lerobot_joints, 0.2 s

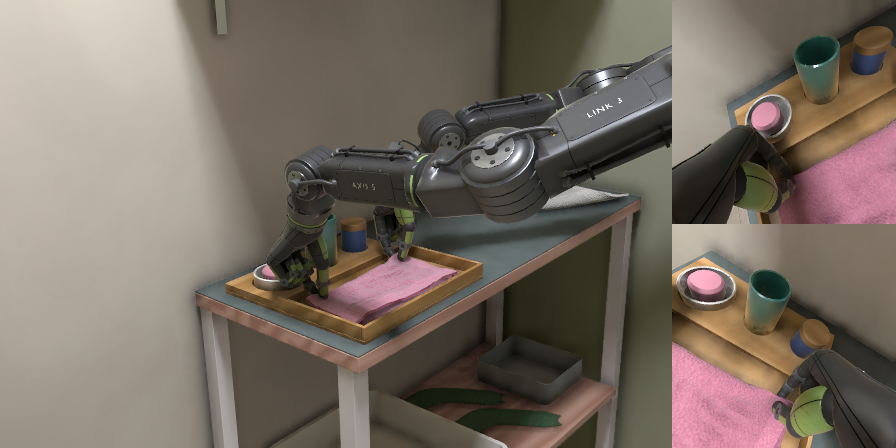R joints 61 -5 -68 46 38 -66 64, 595 67 28, -22 22 -95, 95 -16 -25, 0, tips 16 41 123, 16 58 124, 6 45 63, -10 43 56, -22 42 51. L joints 58 26 -49 43 62 -63 1, 630 264 28, -29 -13 -95, -95 16 26, 0, tips 16 -40 123, 16 -55 124, 6 -44 63, -10 -43 56, -22 -42 51. Torso joints 464. Base. Camera -42 1231 544, 52 -79 -33, -84 -54 -4
{"right_j1.pos": 60.9, "right_j2.pos": -4.7, "right_j3.pos": -68.5, "right_j4.pos": 46.0, "right_j5.pos": 38.2, "right_j6.pos": -65.8, "right_j7.pos": 64.2, "right_grip.pos": 0, "right_thumb_x.pos": 15.8, "right_thumb_y.pos": 40.9, "right_thumb_z.pos": 122.7, "right_index_x.pos": 16.0, "right_index_y.pos": 57.9, "right_index_z.pos": 123.6, "right_middle_x.pos": 6.3, "right_middle_y.pos": 44.8, "right_middle_z.pos": 62.7, "right_ring_x.pos": -9.9, "right_ring_y.pos": 42.7, "right_ring_z.pos": 56.0, "right_little_x.pos": -21.8, "right_little_y.pos": 41.6, "right_little_z.pos": 50.7, "left_j1.pos": 57.9, "left_j2.pos": 26.1, "left_j3.pos": -48.7, "left_j4.pos": 43.1, "left_j5.pos": 62.2, "left_j6.pos": -63.2, "left_j7.pos": 0.5, "left_grip.pos": 0, "left_thumb_x.pos": 16.1, "left_thumb_y.pos": -40.5, "left_thumb_z.pos": 123.1, "left_index_x.pos": 16.3, "left_index_y.pos": -55.5, "left_index_z.pos": 124.2, "left_middle_x.pos": 6.5, "left_middle_y.pos": -44.5, "left_middle_z.pos": 62.8, "left_ring_x.pos": -9.9, "left_ring_y.pos": -43.2, "left_ring_z.pos": 55.8, "left_little_x.pos": -21.8, "left_little_y.pos": -41.5, "left_little_z.pos": 51.0, "t1.pos": 464.3, "forward.pos": 0.0, "left.pos": 0.0, "turn_left.pos": 0.0}

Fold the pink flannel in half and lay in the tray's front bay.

{"right_j1.pos": 62.2, "right_j2.pos": -5.6, "right_j3.pos": -70.0, "right_j4.pos": 42.7, "right_j5.pos": 40.2, "right_j6.pos": -64.1, "right_j7.pos": 63.7, "right_grip.pos": 0, "right_thumb_x.pos": 16.9, "right_thumb_y.pos": 55.1, "right_thumb_z.pos": 116.6, "right_index_x.pos": 17.9, "right_index_y.pos": 45.2, "right_index_z.pos": 118.4, "right_middle_x.pos": 6.3, "right_middle_y.pos": 44.4, "right_middle_z.pos": 63.2, "right_ring_x.pos": -10.3, "right_ring_y.pos": 42.3, "right_ring_z.pos": 56.0, "right_little_x.pos": -21.1, "right_little_y.pos": 40.8, "right_little_z.pos": 51.3, "left_j1.pos": 58.7, "left_j2.pos": 24.8, "left_j3.pos": -48.8, "left_j4.pos": 40.4, "left_j5.pos": 62.2, "left_j6.pos": -62.3, "left_j7.pos": -0.7, "left_grip.pos": 0, "left_thumb_x.pos": 17.2, "left_thumb_y.pos": -56.5, "left_thumb_z.pos": 116.6, "left_index_x.pos": 19.1, "left_index_y.pos": -40.5, "left_index_z.pos": 118.2, "left_middle_x.pos": 6.5, "left_middle_y.pos": -44.6, "left_middle_z.pos": 62.8, "left_ring_x.pos": -10.1, "left_ring_y.pos": -43.5, "left_ring_z.pos": 55.6, "left_little_x.pos": -21.3, "left_little_y.pos": -41.3, "left_little_z.pos": 51.2, "t1.pos": 464.6, "forward.pos": -0.1, "left.pos": 0.0, "turn_left.pos": 0.0}
